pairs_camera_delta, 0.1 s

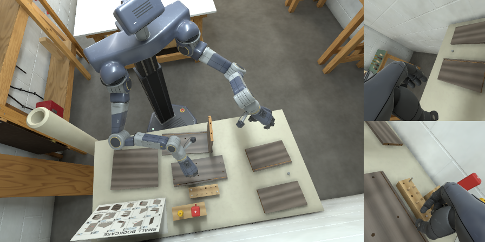R 63 285 1084, 14 47 87, 57 68 -46, 4, tips 15 33 124, 16 61 125, 6 44 73, -10 40 65, -21 39 59. L 389 12 959, 16 24 96, -89 -39 25, 62, tips 15 -8 124, 21 -85 126, 4 -85 125, -12 -86 121, -27 -88 109. Base. Camera 2031, -8 -40 -91

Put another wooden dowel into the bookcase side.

R: position x=+9 y=+48 z=+11 rotation rx=+2.2 ry=-1.4 rz=-0.1 grip=+2 thumb thumb_x=+0 thumb_y=-2 thumb_z=+1 index index_x=+0 index_y=+2 index_z=+1 middle middle_x=+0 middle_y=+0 middle_z=+1 ring ring_x=+0 ring_y=+0 ring_z=+0 little little_x=+0 little_y=+0 little_z=+1 | L: position x=+0 y=+0 z=+0 grip=+1 thumb thumb_x=+0 thumb_y=+1 thumb_z=+1 index index_x=+0 index_y=+0 index_z=+0 middle middle_x=+0 middle_y=-1 middle_z=+0 little little_x=-1 little_y=+0 little_z=-1 | base forward=+0 left=+0 turn_left=+0.0
